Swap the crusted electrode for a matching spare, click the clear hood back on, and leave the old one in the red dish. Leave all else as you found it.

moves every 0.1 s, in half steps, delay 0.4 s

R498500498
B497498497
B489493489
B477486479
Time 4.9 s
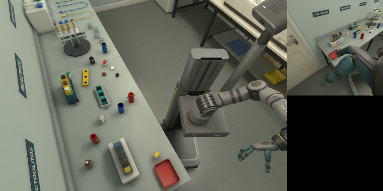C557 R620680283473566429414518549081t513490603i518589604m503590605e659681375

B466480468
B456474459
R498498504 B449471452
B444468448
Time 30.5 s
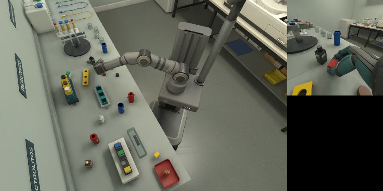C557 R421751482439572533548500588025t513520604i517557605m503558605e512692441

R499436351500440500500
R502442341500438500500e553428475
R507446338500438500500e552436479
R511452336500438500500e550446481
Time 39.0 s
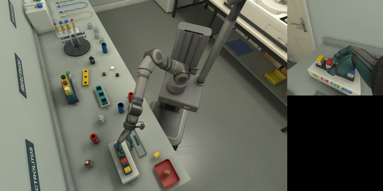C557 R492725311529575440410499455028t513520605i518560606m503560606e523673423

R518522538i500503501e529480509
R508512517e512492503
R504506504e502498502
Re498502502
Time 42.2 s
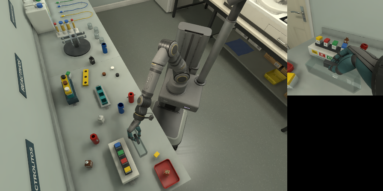C557 R502737329527580447410501455009t513528604i517549605m504550605e542658425

R451398433e444546474
R440416415e446550440
R432444402e449558412
R433472405500502500500e458560403
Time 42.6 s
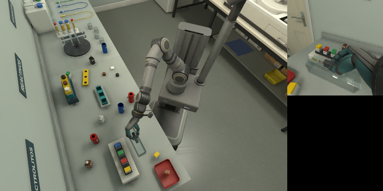C557 R499724326527580446410500456009t513528604i517549605m504550605e533663436

R444496422
R460510444
hold
hold
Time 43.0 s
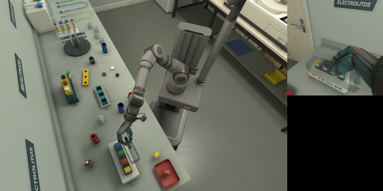C557 R490711313527579445410500456009t513528604i517549605m504550605e524671429

hold
hold
hold
hold
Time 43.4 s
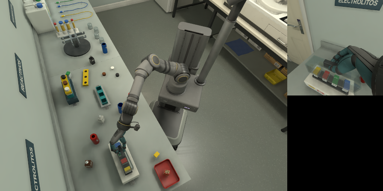C557 R483712304527579445410501457009t513528604i517549605m504550605e520679417

R500504498502502500500
R500512496502504500500
R500530496502504500500
R500544498
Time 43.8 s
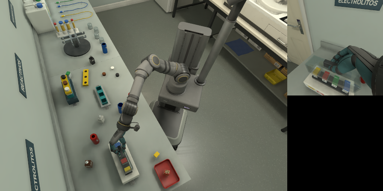C557 R483712304526579445410500457009t513528604i517549605m504550605e520679417

R500550500
R500546500
R500530500
R500516500
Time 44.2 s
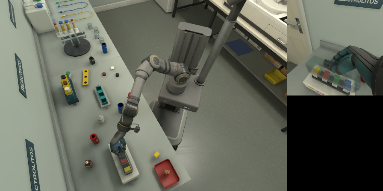C557 R483715304525580445409500458009t513528604i517549605m504550605e521679416

hold
hold
Rt503513495
hold
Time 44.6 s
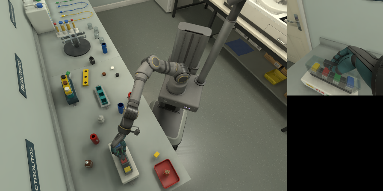C557 R483721304525580445409500458009t513528604i517549605m504550605e520679416

R502500502500502502500
R506500503497502506500
R510502505497502510500
R511506507495500512500
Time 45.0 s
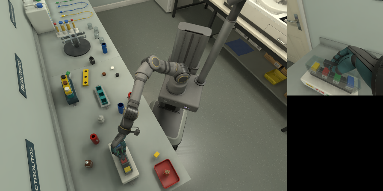C557 R483722304525580446409500458009t513528604i517549605m504550605e520679416

R511508507495500512500
R508510505
R506510503
R500508500
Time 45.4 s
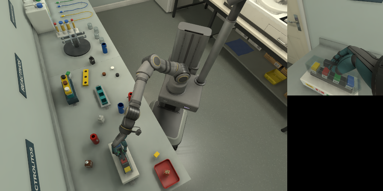C557 R484722304522580444409497459009t514528604i517549605m504550605e521678416

R494504497
R492504495t501513496
R492504495502500498500
R494506497502500496500
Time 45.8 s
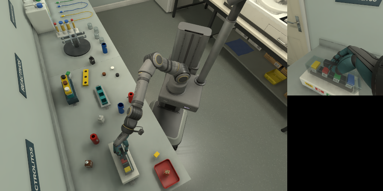C557 R485724305519580443409492459009t514528604i517549605m504550605e523674417

R494508497503500492500
R494512497505500490500
R494512497505500488500
R496510498505500490500
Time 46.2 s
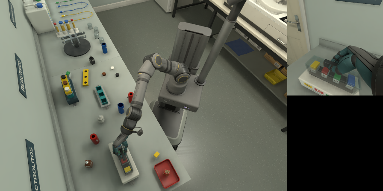C557 R484725304519580443409493459009t513528604i517549605m504550605e523675417

hold
hold
hold
R500500500
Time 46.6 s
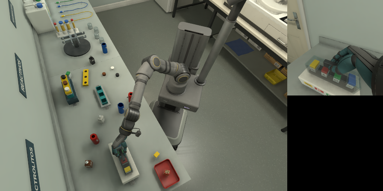C557 R484726304523580445409498459009t513528604i517549605m504550605e521678416

hold
Rt502516494i500489496m500494498
R500506500t503525488i499483492m500491496
R500512500t504528486i499481491m500490495
R500518500t504529486i499480491m501490495
R500522500e494510501
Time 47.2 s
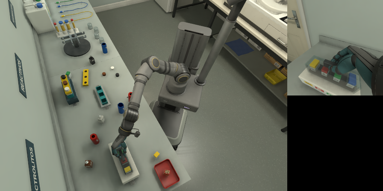C557 R483727304525580446409500459009t513528604i517549605m504550605e520680415

R500528500
R500532498
R500532498
hold
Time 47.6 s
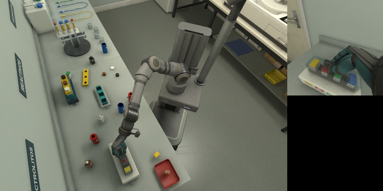C557 R483728304524580445409500459008t513529603i516549605m503550604e520680415

hold
hold
R500516496
R500506496
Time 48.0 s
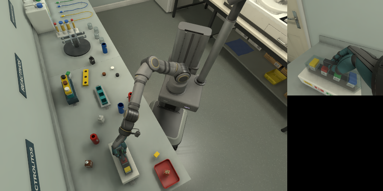C557 R483728304524580444409499459008t515529603i518549605m505549604e519680416

R500498496
R500492498
R500492498
hold
hold
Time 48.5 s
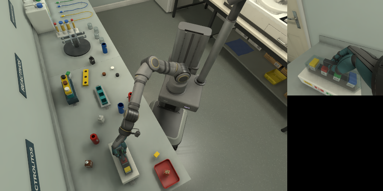C557 R483728304524580445409499459008t515529603i518549605m505550604e519680416

hold
R500498500
hold
hold
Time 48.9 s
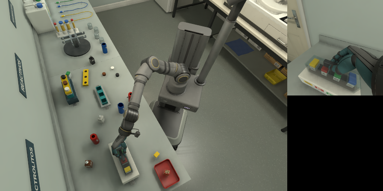C557 R483728304525580446409500459008t513529604i518549605m504550605e520680416

hold
R500500500t503518493i499488495m500494497
Rt500503499i500498499m500499499
Rt500499500i500501500m500501500
Rt500499500i500502500m500502500
Rt500499500i500502500m500502500
Rt500498500i500502500m500503500
R500500500i500502500
Rm500501500
R500490500t500496500i500505500m500504500
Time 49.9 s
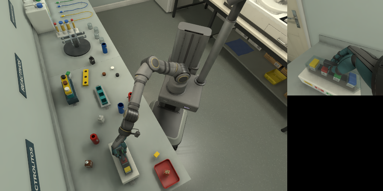C557 R483728304525580446409500459013t513526604i518551605m504552605e520680416

R500468500t500490500i500511500m499509500
R504440502t500486500i500514500m499514500
R514416516
R531402533e522458540
R550404559
R565420573i500501500
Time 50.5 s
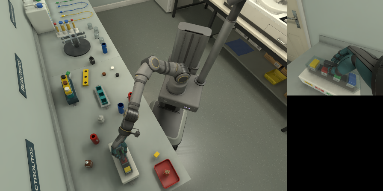C557 R483726304525580446409500459023t513521604i518557605m504557605e520680416

R565444573
R554466558
R533484534
hold
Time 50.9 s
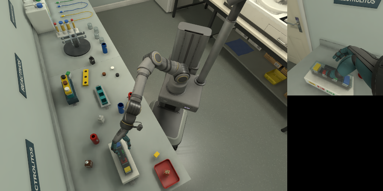C557 R487712308524580445409500459044t513511604i518567605m504568605e523674421

hold
hold
hold
hold
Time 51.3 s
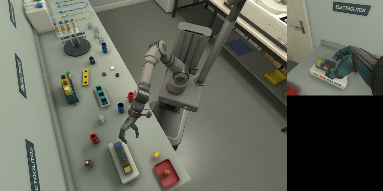C557 R496705318524580445409500459045t513510604i518568605m504568605e530665431

hold
hold
hold
hold
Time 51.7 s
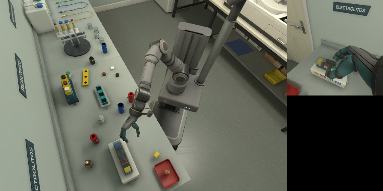C557 R497705319525580446409500459045t513510604i518568605m504568605e530665432

R500500500
hold
hold
hold
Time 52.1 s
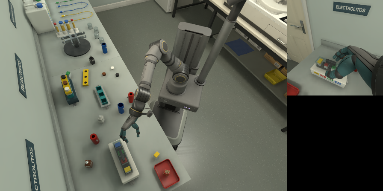C557 R497705319525580446409500459045t513510604i518568605m504568605e530665432

done
